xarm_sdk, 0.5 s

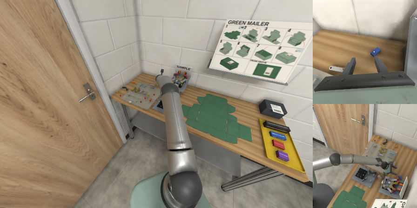R 868 -264 39, 69 -38 -61, -48 -88 0, 56. Base. Head -21 44. Camera 9 120 627, 67 -26 -69, -36 -93 0
arm.set_servo_cartesian([868.0, -264.5, 38.7, -179.9, -52.1, -28.6])
arm.set_gripper_position(435)
base.move(0.0, 0.0, 0.0)
head.move(-20.9, 43.9)

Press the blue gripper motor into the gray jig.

arm.set_servo_cartesian([866.5, -286.9, 48.5, -182.6, -62.5, -48.6])
head.move(-20.7, 43.8)
